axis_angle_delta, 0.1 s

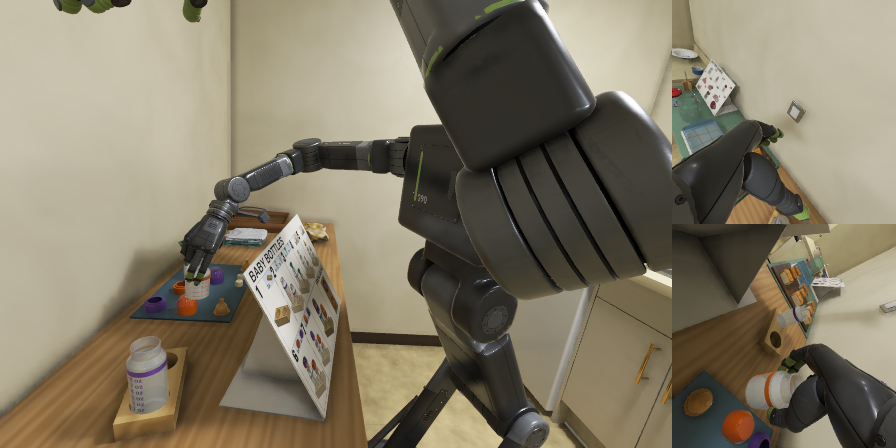R 542 -225 962, 36 -8 -93, 21 98 0, 49, tips 15 13 124, 24 77 126, 6 77 125, -10 41 58, -21 40 53. L 546 189 1404, 54 -61 -58, -69 -71 12, 96, tips 15 12 123, 21 -106 124, 4 -106 125, -13 -107 122, -28 -104 102. Base. Camera 474 530 1300, -33 -91 -26, -94 32 9

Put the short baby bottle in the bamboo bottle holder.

right position: 1.6 5.1 0.0; rotation: 0.05 -0.01 1.00 10.0; gripper: 3.4; thumb: 0.1 1.5 -0.2; index: -0.1 -0.8 -0.1; middle: 0.0 -0.7 -0.2; ring: -0.1 0.1 -0.2; little: 0.0 0.1 -0.2
left position: -0.1 0.0 0.0; rotation: -0.97 -0.26 -0.04 0.1
base: 0.0 0.0 0.0
